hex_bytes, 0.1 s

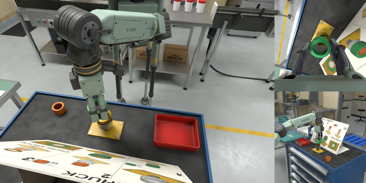R -111 389 313, 0 100 0, 31 0 -95, 57. Base. Camera 504, 1 71 70, 100 -2 0

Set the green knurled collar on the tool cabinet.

71479F8078007FE9AD9E3800800800
